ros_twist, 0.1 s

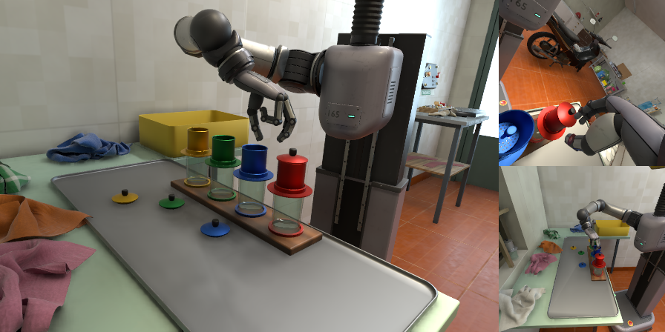R 414 -20 203, -3 9 -100, -32 94 10, 26, tips 13 20 104, 20 58 105, 6 59 105, -8 34 53. Base. Camera 910 288 327, -78 -55 -30, -59 81 6

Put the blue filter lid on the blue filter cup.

twist: {linear: {x: 0.087, y: -0.128, z: -0.179}, angular: {x: -0.05, y: 0.03, z: 0.00}}
gripper: {position: 0.026}
thumb: {thumb_x: 0.000, thumb_y: 0.000, thumb_z: 0.000}
index: {index_x: 0.000, index_y: 0.000, index_z: 0.000}
middle: {middle_x: -0.010, middle_y: -0.003, middle_z: 0.000}
ring: {ring_x: 0.000, ring_y: 0.000, ring_z: 0.000}
cmd_vel: {linear: {x: 0.000, y: 0.000}, angular: {z: 0.00}}
